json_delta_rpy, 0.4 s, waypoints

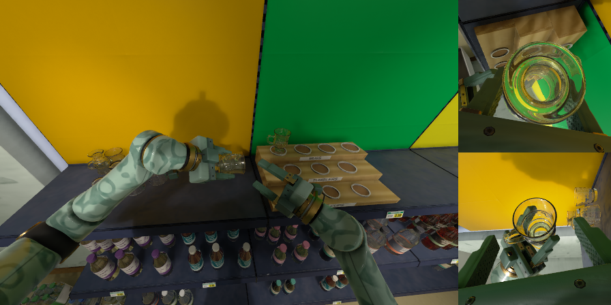R 395 -111 193, 72 69 12, 16 1 -99, 91. L 441 -25 198, 40 -73 -56, 84 5 54, 63. Base. Camera 99 -6 499, 80 -5 -60, -6 -100 0

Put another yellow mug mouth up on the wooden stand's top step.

{"right": {"position": {"x": 49.0, "y": 47.9, "z": 8.4}, "rotation": {"roll": 0.0, "pitch": -0.5, "yaw": -0.5}}, "left": {"position": {"x": -0.3, "y": 0.1, "z": 0.4}, "grip": 0.48}, "base": {"forward": -0.1, "left": 0.2, "turn_left": 0.0}}
